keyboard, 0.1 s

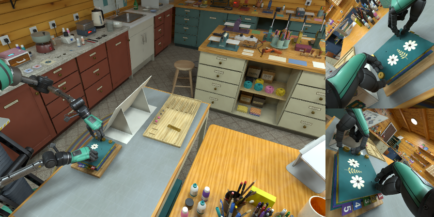R -359 896 712, 36 90 22, 75 -43 50, 1, tips 15 40 124, 23 56 126, 6 56 126, -10 40 66, -21 39 60. L -382 896 877, 0 100 1, -88 0 47, 29, tips 15 -25 124, 24 -70 125, 7 -67 123, -10 -40 61, -21 -40 55. Base. Camera 977, 1 61 79, 100 -1 0

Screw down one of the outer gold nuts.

R> z15 L> a1 q11 x6 thumb 0 -2 0 index 0 2 0 middle 0 2 0 ring 0 -1 2
